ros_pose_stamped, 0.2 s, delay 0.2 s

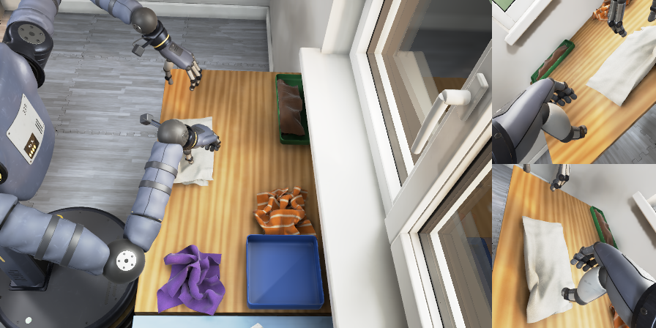R 494 115 831, 2 1 -100, 53 85 2, 49, tips 15 15 125, 21 79 126, 4 79 125, -13 80 122, -28 82 110. L 428 370 852, 0 -3 -100, -97 25 0, 56, tips 15 -12 124, 21 -82 125, 4 -82 125, -13 -83 122, -27 -85 109. Base. Camera 577 -668 1846, 4 59 -80, 100 0 5
right_pose: {position: {x: 0.4936, y: 0.1153, z: 0.8310}, orientation: {x: 0.276, y: 0.961, z: 0.007, w: 0.006}}
right_gripper: {position: 0.0493}
right_thumb: {thumb_x: 0.0145, thumb_y: 0.0148, thumb_z: 0.1247}
right_index: {index_x: 0.0210, index_y: 0.0791, index_z: 0.1256}
right_middle: {middle_x: 0.0038, middle_y: 0.0792, middle_z: 0.1255}
right_ring: {ring_x: -0.0127, ring_y: 0.0796, ring_z: 0.1218}
right_little: {little_x: -0.0280, little_y: 0.0816, little_z: 0.1097}
left_pose: {position: {x: 0.4276, y: 0.3702, z: 0.8522}, orientation: {x: 0.613, y: -0.790, z: 0.012, w: 0.012}}
left_gripper: {position: 0.0557}
left_thumb: {thumb_x: 0.0146, thumb_y: -0.0116, thumb_z: 0.1242}
left_index: {index_x: 0.0210, index_y: -0.0823, index_z: 0.1252}
left_middle: {middle_x: 0.0038, middle_y: -0.0825, middle_z: 0.1251}
left_ring: {ring_x: -0.0126, ring_y: -0.0829, ring_z: 0.1215}
left_little: {little_x: -0.0274, little_y: -0.0853, little_z: 0.1093}
base: {forward: 0.0000, left: 0.0000, turn_left: 0.000}

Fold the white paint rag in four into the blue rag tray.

right_pose: {position: {x: 0.4849, y: 0.1369, z: 0.8232}, orientation: {x: 0.168, y: 0.986, z: 0.009, w: 0.002}}
right_gripper: {position: 0.0503}
right_thumb: {thumb_x: 0.0145, thumb_y: 0.0145, thumb_z: 0.1247}
right_index: {index_x: 0.0209, index_y: 0.0793, index_z: 0.1256}
right_middle: {middle_x: 0.0038, middle_y: 0.0794, middle_z: 0.1255}
right_ring: {ring_x: -0.0127, ring_y: 0.0798, ring_z: 0.1219}
right_little: {little_x: -0.0279, little_y: 0.0818, little_z: 0.1096}
left_pose: {position: {x: 0.4276, y: 0.3703, z: 0.8521}, orientation: {x: 0.613, y: -0.790, z: 0.012, w: 0.012}}
left_gripper: {position: 0.0560}
left_thumb: {thumb_x: 0.0147, thumb_y: -0.0114, thumb_z: 0.1242}
left_index: {index_x: 0.0210, index_y: -0.0825, index_z: 0.1252}
left_middle: {middle_x: 0.0039, middle_y: -0.0827, middle_z: 0.1251}
left_ring: {ring_x: -0.0126, ring_y: -0.0825, ring_z: 0.1215}
left_little: {little_x: -0.0274, little_y: -0.0848, little_z: 0.1094}
